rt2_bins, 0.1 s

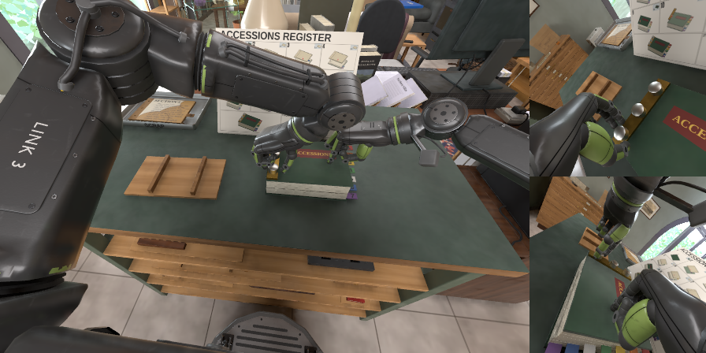R 496 -116 68, 7 35 -93, 19 91 36, 0, tips 21 44 80, 17 51 125, 6 44 75, -10 40 66, -20 34 61. L 447 26 83, 0 0 -100, -35 -94 0, 28, tips 15 -25 124, 24 -68 125, 6 -69 125, -10 -40 66, -22 -39 60. Base. Head 7 49. Camera 98 8 441, 65 8 -75, 12 -99 0

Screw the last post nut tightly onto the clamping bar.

0 128 128 128 128 128 128 255 128 128 128 128 128 128 128 128 128 128 128 128 128 128 128 128 128 128 128 128 128 182 128 128 128 128 128 128 128 128 128 128 128 128 128 128 128 128 128 128 128 128
